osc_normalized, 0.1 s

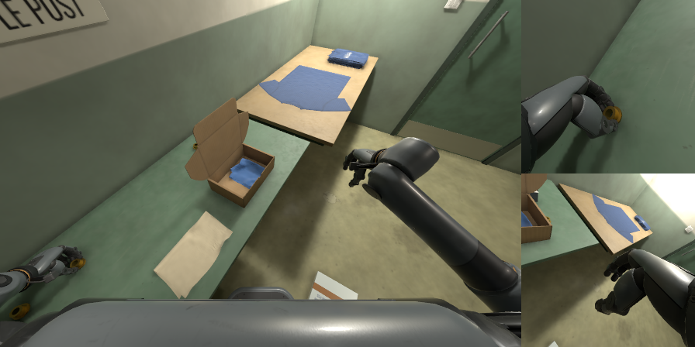R 472 -295 236, 2 0 -100, 99 -14 2, 50, tips 17 13 124, 27 80 125, 6 80 124, -16 80 121. L 250 648 18, 0 0 -100, -90 -44 0, 23, tips 17 -26 123, 25 -65 125, 6 -66 125, -14 -61 121. Base. Head 0 52. Camera 125 0 687, 61 0 -79, 0 -100 0

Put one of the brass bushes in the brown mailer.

[0.000, 0.000, 0.000, 0.000, 0.000, 0.000, -0.05, 0.000, 0.000, 0.000, 0.000, 0.000, 0.000, 0.000, 0.000, 0.000, 0.000, 0.000, 0.000, 0.000, 0.000, 0.000, 0.000, 0.000, 0.000, 0.83, -0.001, -0.009, -0.004, 0.000, 0.011, -0.003, 0.000, 0.007, -0.003, 0.000, 0.000, 0.000, 0.000, 0.000, 0.000, 0.000, 0.000]
